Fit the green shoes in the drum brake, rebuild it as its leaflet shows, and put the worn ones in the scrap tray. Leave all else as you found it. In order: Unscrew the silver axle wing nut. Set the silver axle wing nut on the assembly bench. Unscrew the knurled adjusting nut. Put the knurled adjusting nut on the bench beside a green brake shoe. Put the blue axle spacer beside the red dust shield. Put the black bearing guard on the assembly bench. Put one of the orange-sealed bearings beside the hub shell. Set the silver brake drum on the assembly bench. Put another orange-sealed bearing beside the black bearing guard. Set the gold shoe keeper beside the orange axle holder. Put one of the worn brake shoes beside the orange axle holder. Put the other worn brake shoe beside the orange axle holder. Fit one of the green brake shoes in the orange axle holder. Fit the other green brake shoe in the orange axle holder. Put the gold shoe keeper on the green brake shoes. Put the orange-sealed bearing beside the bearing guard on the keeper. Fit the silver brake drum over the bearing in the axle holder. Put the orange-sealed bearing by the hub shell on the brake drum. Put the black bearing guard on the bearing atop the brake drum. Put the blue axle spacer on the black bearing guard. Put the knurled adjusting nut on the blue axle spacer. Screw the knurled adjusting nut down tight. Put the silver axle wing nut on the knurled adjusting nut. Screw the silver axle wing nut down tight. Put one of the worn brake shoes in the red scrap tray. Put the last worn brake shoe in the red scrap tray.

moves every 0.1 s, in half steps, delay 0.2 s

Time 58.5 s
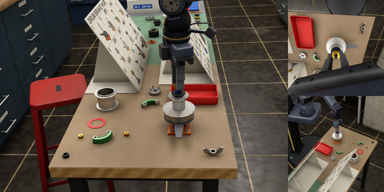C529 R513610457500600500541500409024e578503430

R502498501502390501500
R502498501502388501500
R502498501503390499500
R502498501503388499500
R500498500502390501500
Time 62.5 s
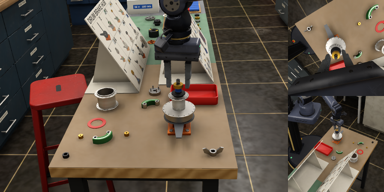C529 R513610457500600500410500544039e578503430

R500500500500612500500
R502500501497610501500
R502500501497608501500
R502498501499610502500
R500498500500612500500
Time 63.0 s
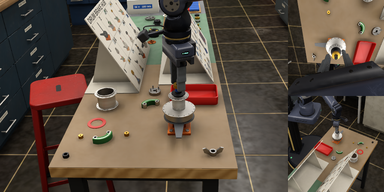C529 R513610457500600500494500600039e578503430

R501498498498610499500
R501500498497610501500
R502500501499610502500
R502498501500610500500
R502498501500612500500
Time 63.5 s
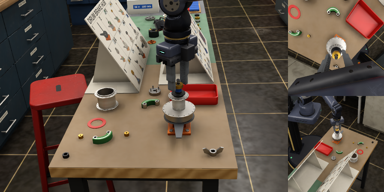C529 R513610457500600500578500563039e578503430

R500500500499610502500
R500500500499608502500
R502500501497612501500
R503498499497610501500
R503498499500608500500
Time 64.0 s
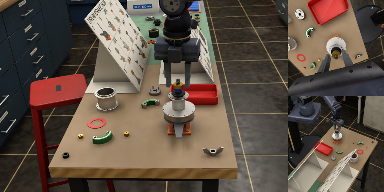C529 R513610457500600500588500452039e578503430

R500500500500610500500
R500500500500602500461
R502498501500562500500
hold
hold
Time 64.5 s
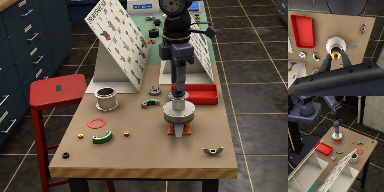C529 R513610457500600500518500402025e578503430

R500500500500492500500
R500500500500454500500
R500500500500412500500
R500500500500392500500
R500500500500388500500
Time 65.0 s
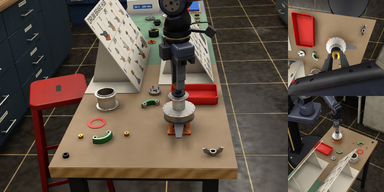C529 R513610457500600500549500413024e578503430

R500500500502388501500
R500500500502388501500
R500500500503390499500
R500500500502388501500
R500500500500390500500
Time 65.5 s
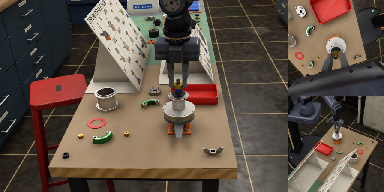C529 R513610457500600500600500500024e578503430

R500500500503392499500
R500500500502388501500
R500500500500390500500
R500500500503390499500
R500500500503390499500
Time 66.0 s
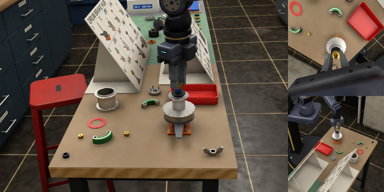C529 R513610457500600500548500587024e578503430

R500500500503390499500
R500500500502392501500
R500500500502388501500
R500500500502388501500
R500500500502390501500
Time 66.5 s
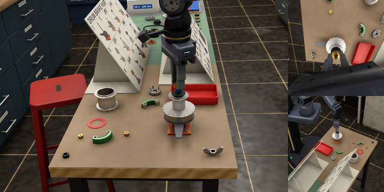C529 R513610457500600499448500585024e578503430

R500500500502390501500
R500500500502390501500
R500500500502390501500
R500500500502390501500
R500500500502390501500
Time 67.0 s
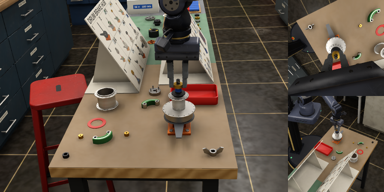C529 R513610457500600499400500496024e578503430

R500500500502390501500
R500500500502396501500
R500500500502434501500
hold
hold
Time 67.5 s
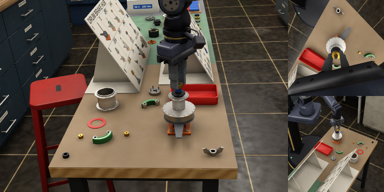C529 R513610457501600500441500419024e578503430

hold
R500500500502500501515
hold
hold
hold
R503500499499524502500
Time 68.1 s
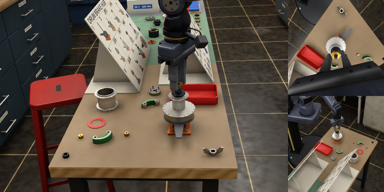C529 R513610457500600500442500419039e578503430

R503500499499570502500
R502498501500602500500
R502498501498610499500
R502500501497610501500
R502500501499612502500
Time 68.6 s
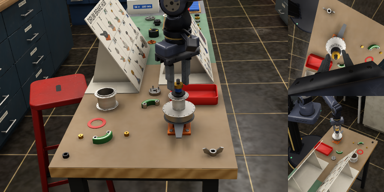C529 R513610457500600500408500462039e578503430

R500498500500610500500
R501498498498610499500
R503500499498610499500
R502500501500610500500
R500500500500610500500
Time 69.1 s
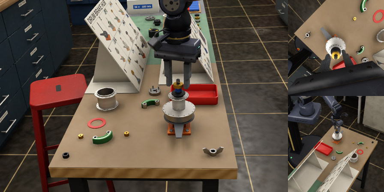C529 R513610457500600500421500562039e578503430

R500498500499610502500
R502498501499612502500
R502498501499610502500
R500500500498610499500
R501500498498610499500
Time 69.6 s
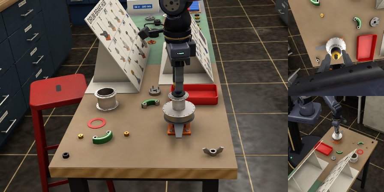C529 R513610457500600500505500600039e578503429

R502498501499612502500
R502498501499610502500
R502498501499612502500
R501500498500612500500
R501498498498610499500
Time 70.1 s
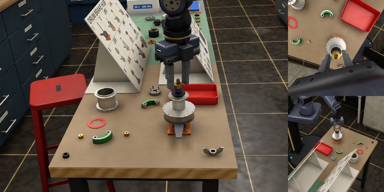C529 R513610457500600500594500535039e578503429

R502500501497610501500
R502500501499608502500
R500498500500610500500
R500498500500612500500
R502498501499610502500
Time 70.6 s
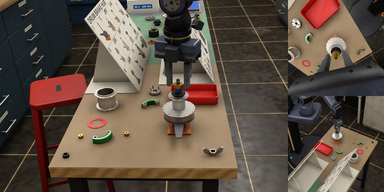C529 R513610457500600500583500445039e578503430

R503498499499584502461
R501500498500540500500
R500500500
hold
hold
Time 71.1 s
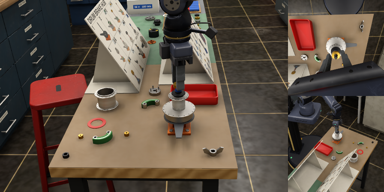C529 R513610457500600500516500401025e578503430

hold
R502498501500474500500
R502498501500430500500
R502498501500400500500
R502498501502392501500
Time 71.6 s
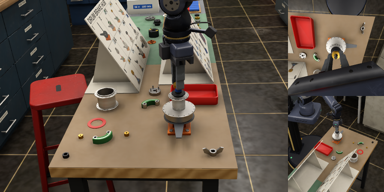C529 R513610457500600500541500409024e578503430

R502498501503388499500
R502498501503388499500
R502500501502388501500
R502500501502392501500
R502500501503392499500
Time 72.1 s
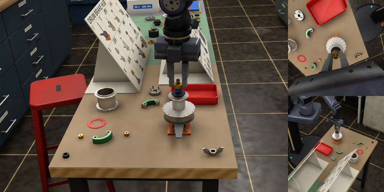C529 R513610457500600500598500480024e578503429

R500500500503388499500
R500500500502388501500
R500500500503390499500
R500500500503388499500
R500500500502388501500
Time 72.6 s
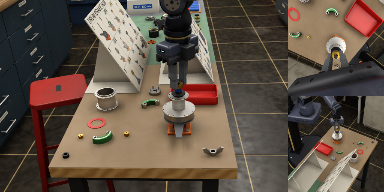C529 R513610457500600500558500581024e578503429

R500500500503390499500
R500500500503388499500
R500500500502390501500
R500500500502390501500
R500500500502390501500
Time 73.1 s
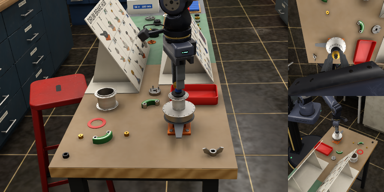C529 R513609457500600500457500590024e578503430

R500500500502388501500
R500500500502390501500
R501500498502392501500
R501500498502390501500
R501500498502388501500
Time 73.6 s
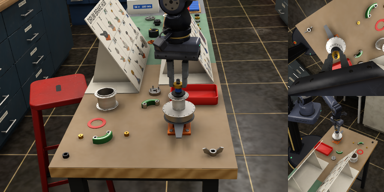C529 R513609457500600499400500508024e578503430

R501500498502388501500
R501500498502388501500
R501500498502416501500
R503500499500460500500
hold
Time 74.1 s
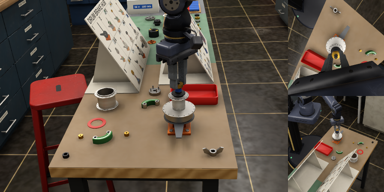C529 R513609457500600500434500425024e578503430

hold
R503500499500500500515
hold
R500500500
hold
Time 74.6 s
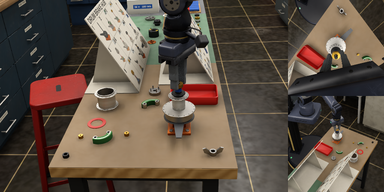C529 R513610457500600500442500418034e578503430

R500498500500508500500
R502498501500548500500
R502498501500590500500
R502500501499608502500
R500500500499610502500
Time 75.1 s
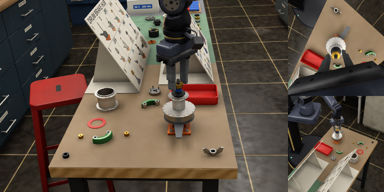C529 R513610457500600500417500444039e578503430

R501498498500612500500
R501498498498612499500
R502500501497612501500
R502500501500610500500
R502498501500610500500
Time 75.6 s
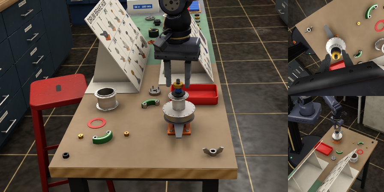C529 R513610457500600500411500546039e578503430

R500500500499612502500
R502500501499612502500
R503500499498610499500
R501498498498614499500
R500498500499612502500
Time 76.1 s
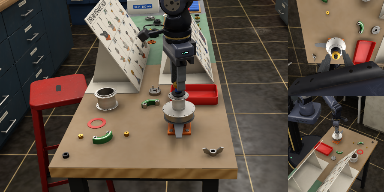C529 R513610457500600500497500600039e578503429

R502498501499610502500
R502500501497612501500
R500500500498612499500
R500500500500614500500
R500498500499612502500
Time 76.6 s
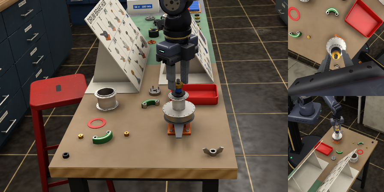C529 R513610457500600500586500550039e578503430

R502498501499612502500
R502500501500614500500
R503500499500602500461
R501498498499562502500
R500498500499522502500
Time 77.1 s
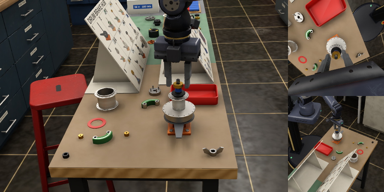C529 R513610457500600500587500450033e578503429

hold
R502500501500492500500
R502500501500450500500
R502500501500408500500
R502498501501390498500
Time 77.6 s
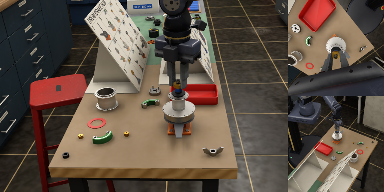C529 R513610457500600500590500456024e578503429

R502498501503386499500
R502498501502384501500
R500498500503386499500
R500498500503384499500
R500498500502384501500
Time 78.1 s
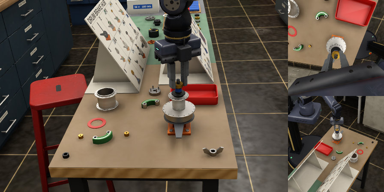C529 R513610457500600500582500558024e578503429

R500498500502384501500
R500498500503386499500
R500498500503386499500
R500498500502386501500
R500498500502384501500
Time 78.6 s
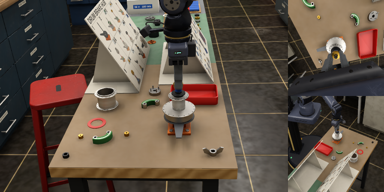C529 R513609457500600499486501599024e578503430

R500498500502386501500
R500498500502384501500
R500498500502388501500
R501498498502388501500
R501498498502394501500
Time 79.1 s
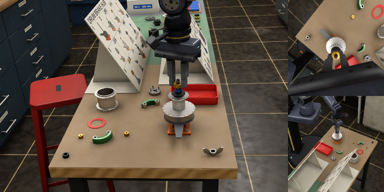C529 R513609457500600499405500532024e578503430

R501496498502434501500
R501494498500478500500
R503494499
hold
hold
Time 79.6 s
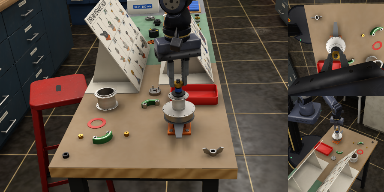C529 R513609457500600500402500481024e579503429

hold
R500486500500500500500
R500472500
R499458502
R495456509
R482478525500498500500
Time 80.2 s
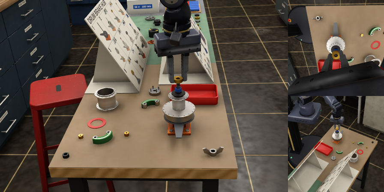C529 R513605457500600500402500482024e580502429

R469510544500494500500
R451532563500492500500
R440542578500492500500
R435548585500492500500
R434548587502492501500
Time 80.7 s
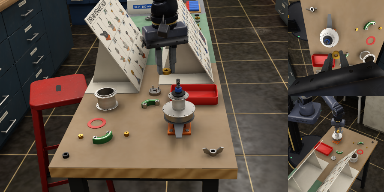C529 R502606471501600500403500476024e570510437

R434548589501490503500
R435550585501490503500
R442564579502492501500
R451578565502494501500
R469584540501496503500
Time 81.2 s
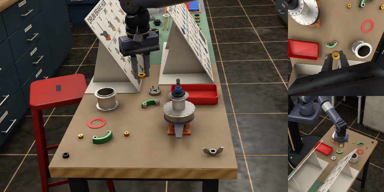C529 R486619492500600499405500469024e556528450

R488582517
R499564504
R500538500
R501520498
R501510498
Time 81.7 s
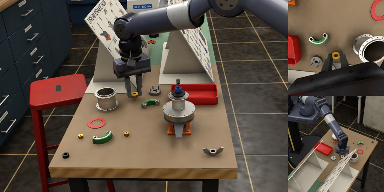C529 R480640500500600500406500467024e548549458

R503504499
R503500499
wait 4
R501496498
hold
hold
